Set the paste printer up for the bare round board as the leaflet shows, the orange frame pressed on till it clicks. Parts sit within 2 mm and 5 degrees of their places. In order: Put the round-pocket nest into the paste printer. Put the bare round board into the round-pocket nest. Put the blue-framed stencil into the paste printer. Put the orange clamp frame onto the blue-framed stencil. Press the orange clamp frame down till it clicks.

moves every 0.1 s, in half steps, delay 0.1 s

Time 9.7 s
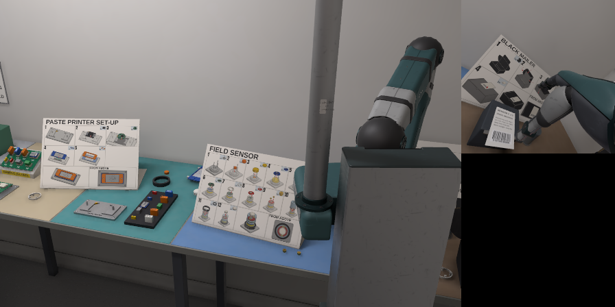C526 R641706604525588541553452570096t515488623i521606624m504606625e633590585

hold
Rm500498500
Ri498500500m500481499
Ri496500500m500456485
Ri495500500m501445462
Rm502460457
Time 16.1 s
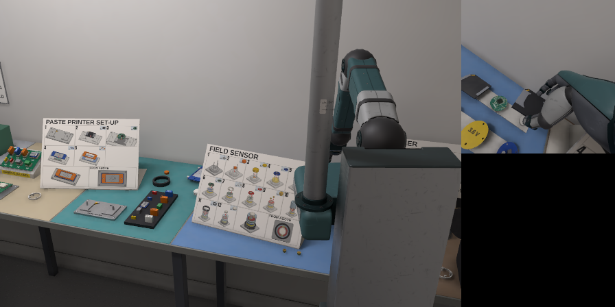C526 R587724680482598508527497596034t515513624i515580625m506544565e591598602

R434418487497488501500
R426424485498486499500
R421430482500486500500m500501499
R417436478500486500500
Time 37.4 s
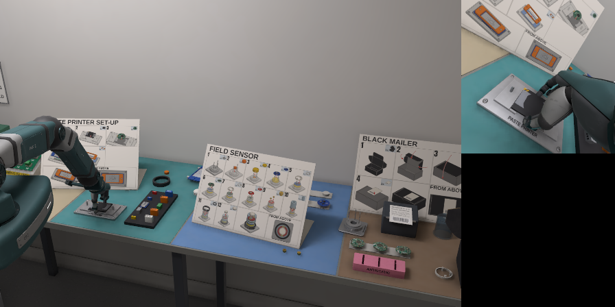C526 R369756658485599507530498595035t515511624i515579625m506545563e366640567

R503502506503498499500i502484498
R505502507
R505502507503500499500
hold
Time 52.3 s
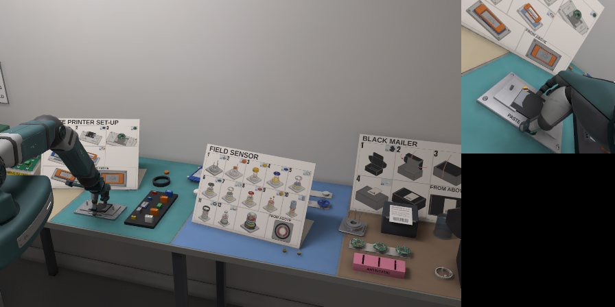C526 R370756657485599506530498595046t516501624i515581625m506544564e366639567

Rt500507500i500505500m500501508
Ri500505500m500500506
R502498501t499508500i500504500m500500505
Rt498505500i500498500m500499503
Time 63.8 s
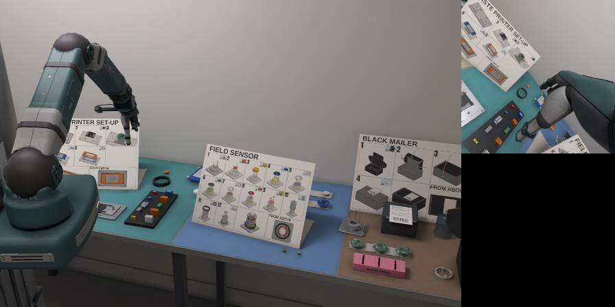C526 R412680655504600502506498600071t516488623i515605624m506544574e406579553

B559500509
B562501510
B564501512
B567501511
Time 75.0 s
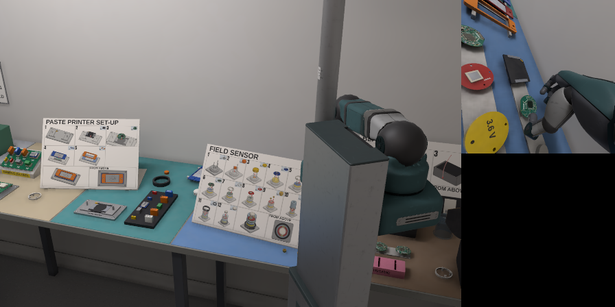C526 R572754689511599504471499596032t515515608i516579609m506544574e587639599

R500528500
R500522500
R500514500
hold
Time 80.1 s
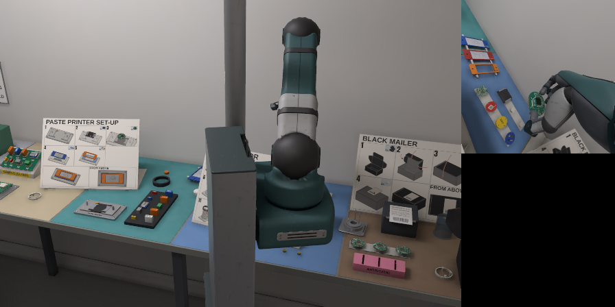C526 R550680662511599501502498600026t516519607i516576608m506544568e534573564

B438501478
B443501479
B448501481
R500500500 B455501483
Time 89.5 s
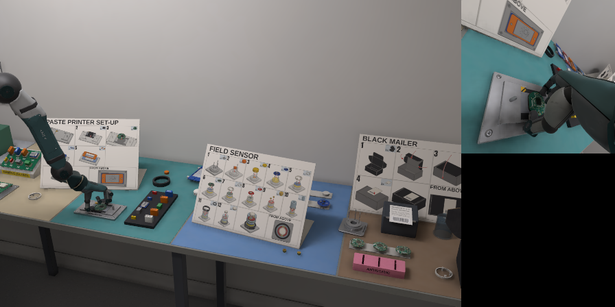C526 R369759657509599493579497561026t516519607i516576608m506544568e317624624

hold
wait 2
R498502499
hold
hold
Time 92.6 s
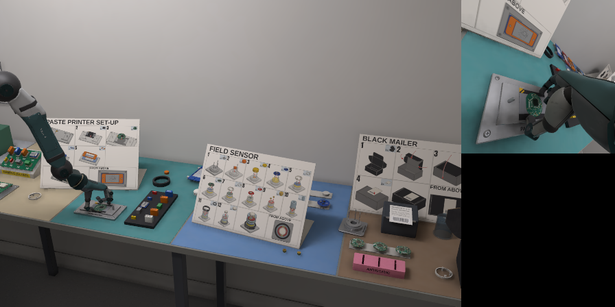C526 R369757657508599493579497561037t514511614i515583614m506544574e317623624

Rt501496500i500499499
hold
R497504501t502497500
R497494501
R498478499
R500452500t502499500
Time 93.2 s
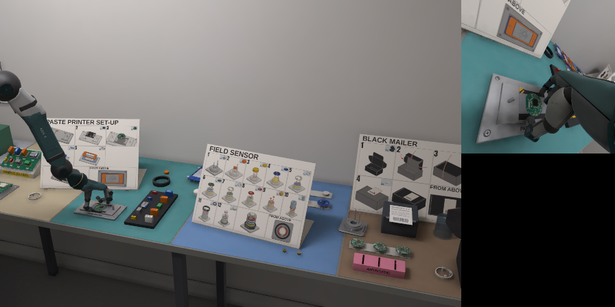C526 R368755657508599493579497561040t515508613i515582613m506544574e316621624

R501428498t500502499
R501412498t500503499
R504404497
R506400497
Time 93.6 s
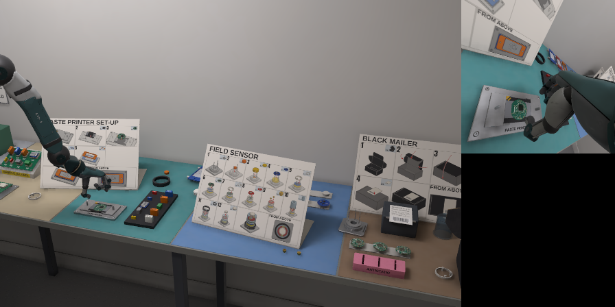C526 R369737656509599493579497561037t516511612i515582613m506544574e314604622

R509398496498500499500
R513400493
R515400492498500499500
R518400492496498498500
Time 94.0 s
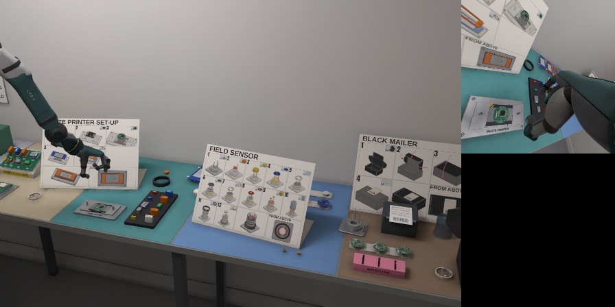C526 R371718655510599493579497561037t516511612i515582613m506544574e310591619

R520402488496498498500
R526404485496498498500
R530406482496498495500
R536408481496498495500
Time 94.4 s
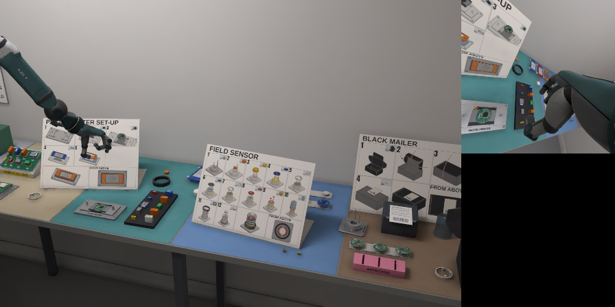C526 R377694652513599490578496563037t516511612i515582613m506544574e301573611

R543412475494498494500
R551420468492498493500
R557432462492498493500
R557450462492498493500
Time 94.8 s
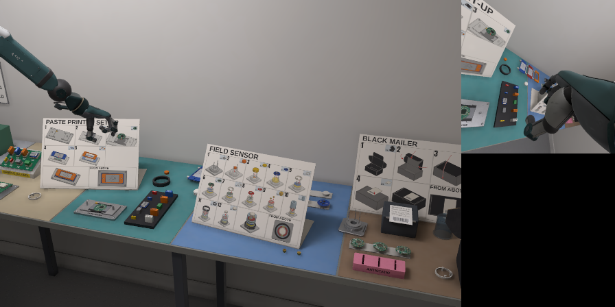C526 R387676645517597485577496564037t516511612i515582613m506544574e298567605

R549470465492498493500
R534488475494498494500
R517496486
hold
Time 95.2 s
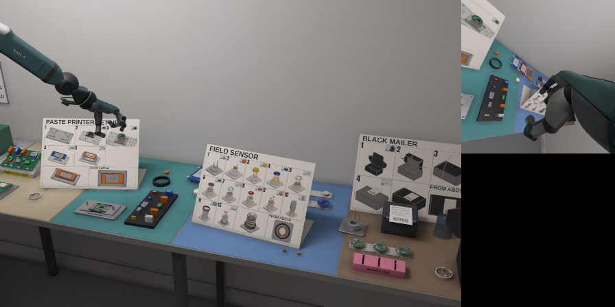C526 R395672640521596481576496565037t516511612i515582613m506544574e300568603

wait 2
Rt500500501i500501502
Rt500496506i499507507
Rt502488510i499515510
Rt498482510i500519508
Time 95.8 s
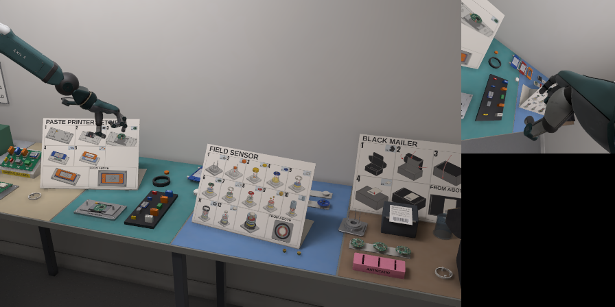C526 R395672640521596481576496565046t516506618i514591621m506544574e300568603

Rt500482505i501515503
Rt499489500
hold
hold
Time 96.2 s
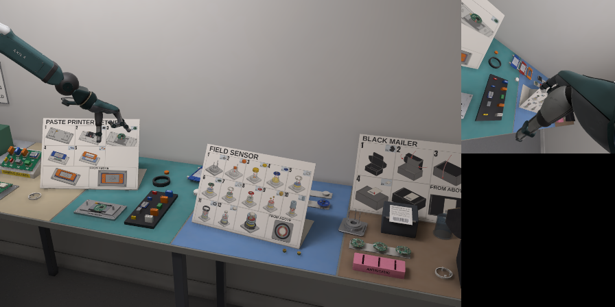C526 R395672640521596481576496565071t516489623i515606624m506544574e300568603

hold
B502500501
B506500502
B513500504
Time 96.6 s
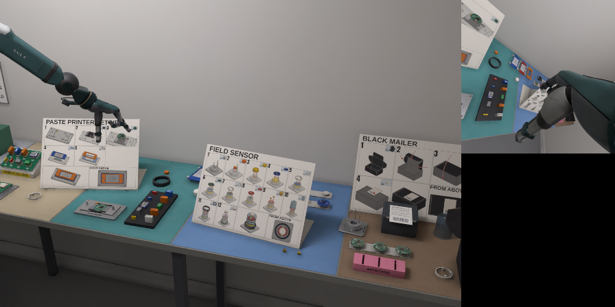C526 R395672640521596481576496565072t516488623i515606624m506544574e300568602

B520500506
R502502496 B528500508
B534500509
B540500511
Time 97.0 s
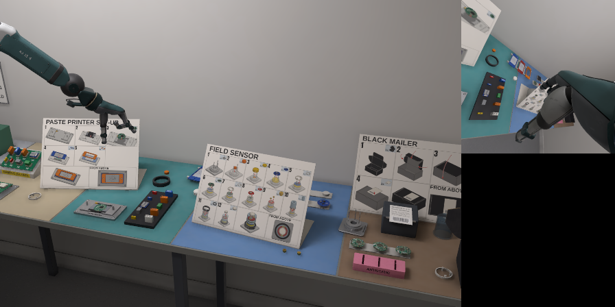C526 R402672636521596482575496567072t516488623i515606624m506544574e306568598

B546501513
B551501514
B555501514
B560501514
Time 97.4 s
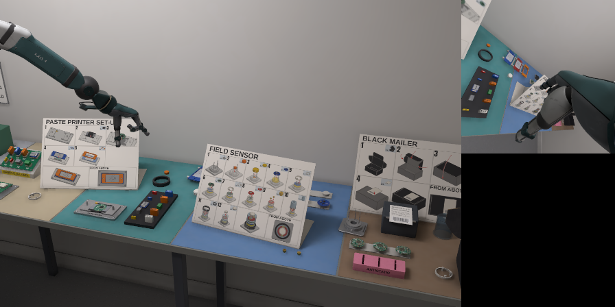C526 R415672630522596482572496569072t516488623i515606624m506544574e320568589

B564501516
B567501517
B569501519
B570501519
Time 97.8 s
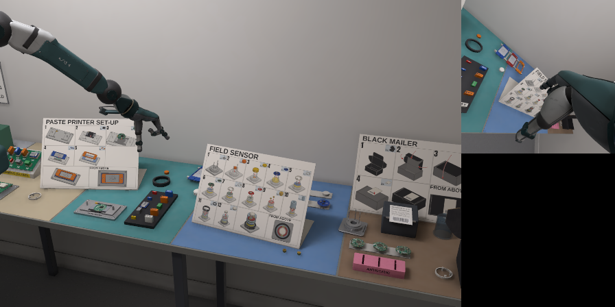C526 R437672620523596484568496574072t516488623i515606624m506544574e347568572

B571501519
B572501519
B572501520
B571502519
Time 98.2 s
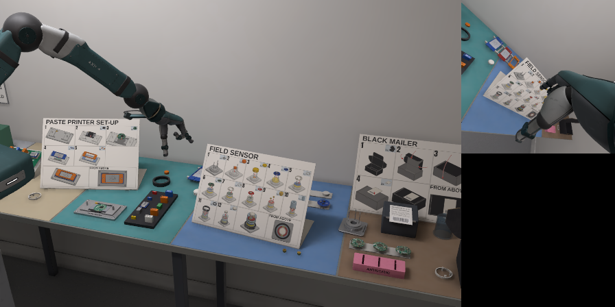C526 R460673611524596485563496577072t516488623i515606624m506544574e372568558

R499500502 B569501519
B566501516
B563501516
R498498499 B559501516
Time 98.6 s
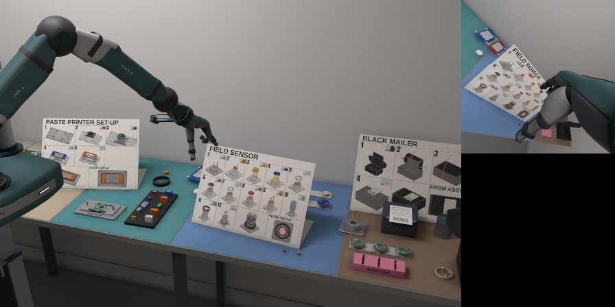C526 R480673605525596487559496581072t516488623i515606624m506544574e396568547

B555501515
B550501513
B545501511
B539501510
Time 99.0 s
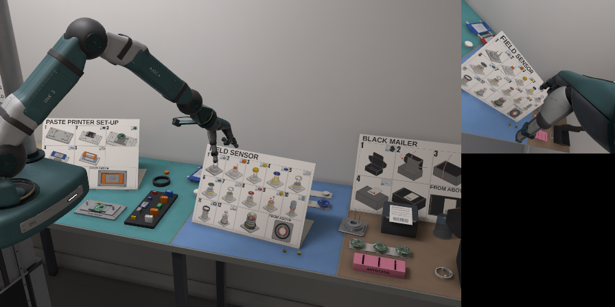C526 R495672601525596488556496583072t516488623i515606624m506544574e411568541

B533501508
B527501506
B520500504
B512500502
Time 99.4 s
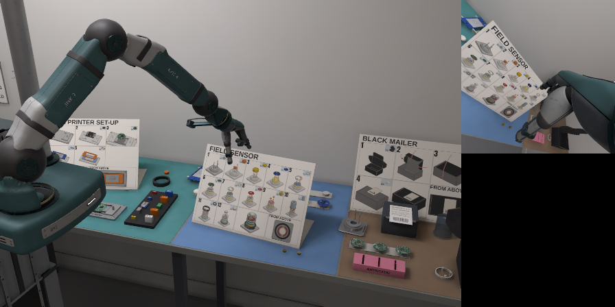C526 R506673599525596488554496584072t516488623i515606624m506544574e425568536

B505500501
B504500504
B510500511
B519501518
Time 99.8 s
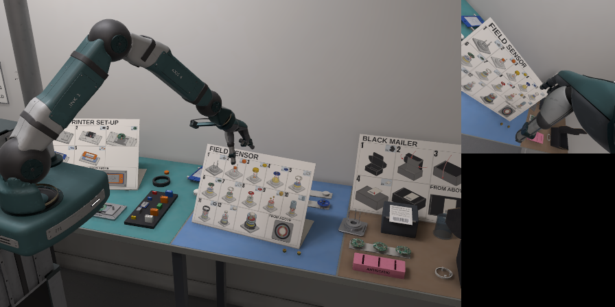C526 R506672600526596488552496585072t516488623i515606624m506544574e428568535

B528501524
R503502499 B536501529
B544502535
B550502542
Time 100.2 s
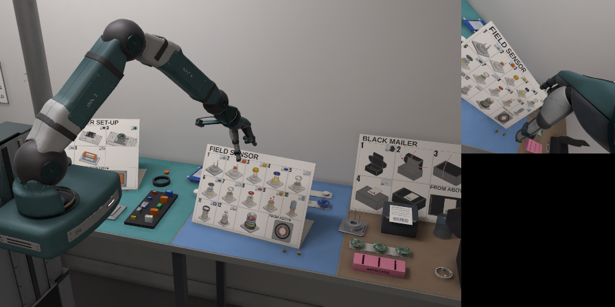C526 R511672607527596491544496590072t516488623i515606624m506544574e438568535

R502500501 B556502546
B561503551
B564503556
R499500502 B567504557
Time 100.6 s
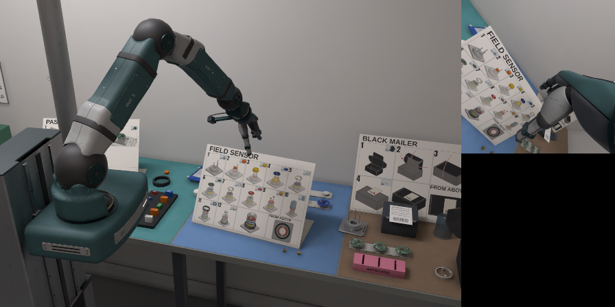C526 R518672619528596495530496595072t516488623i515606624m506544574e457568537

B569504558
B570504559
B569504558
B567504557
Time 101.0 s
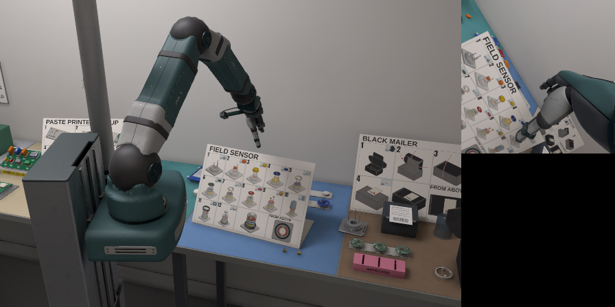C526 R523672633528596500514496599072t516488623i515606624m506544574e473568542

B565504555
B561503551
B556503547
B551503543
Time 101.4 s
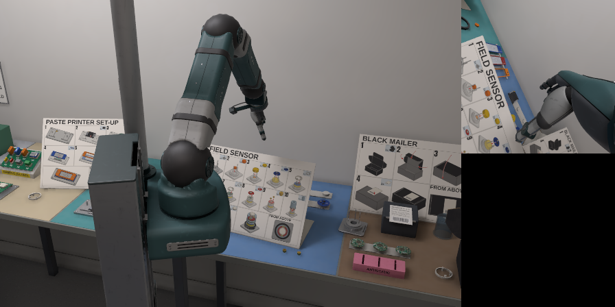C526 R526672650527596505496496600072t516488623i515606624m506544574e496568552

B544502538
B537502530
R500500500 B529501523
B521501515
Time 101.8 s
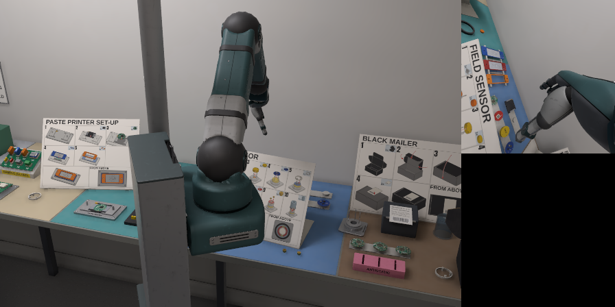C526 R525672659527596507486496599072t516488623i515606624m506544574e504568558

R501498498 B512501508
R499498497 B505501505
B505501508
B512501518
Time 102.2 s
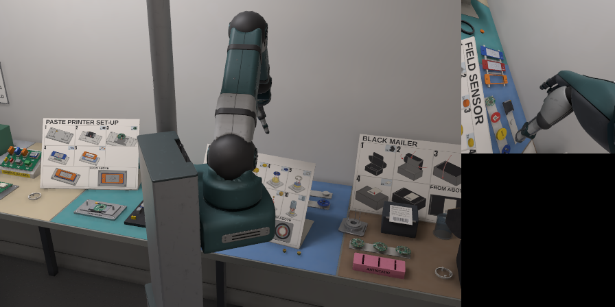C526 R526672661527596508484496599072t516488623i515606624m506544574e508568560

B520501529
R504502502 B528502535
B536502542
B542502548
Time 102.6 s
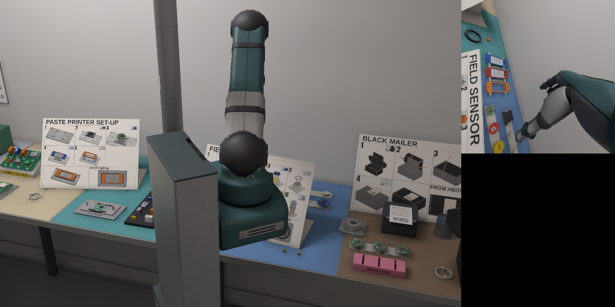C526 R516672669526596511472496596072t516488623i515606624m506544574e511568567

R502500501 B547503556
R499500502 B551503564
B555504569
B557504572
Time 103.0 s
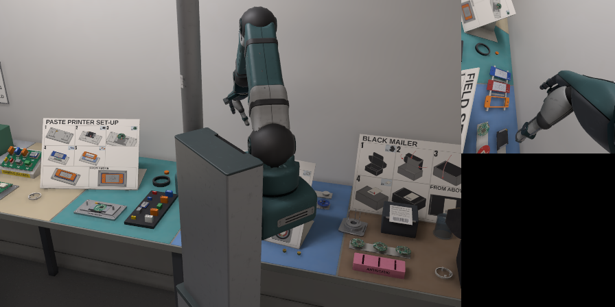C526 R501672681523596516453496588072t516488623i515606624m506544574e517568580

B559504574
B559504575
B559504575
B557504573
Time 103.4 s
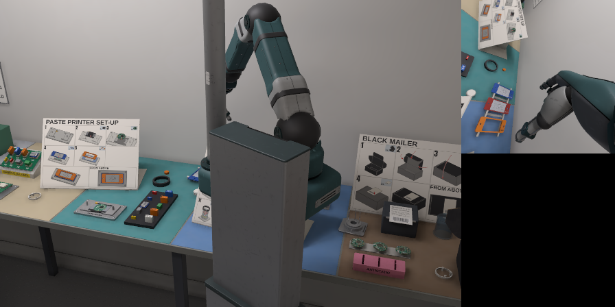C526 R481672691518596521434496575072t516488623i515606624m506544574e520568596

B554504569
B550503565
B545503557
B540502550
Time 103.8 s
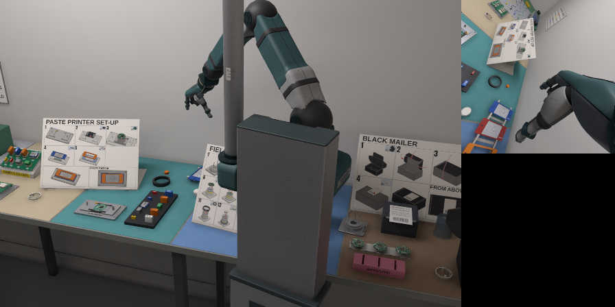C526 R461672695513596524420496559072t516488623i515606624m506544574e519568611

B534502542
B527501533
R501500498 B519501522
B512500512
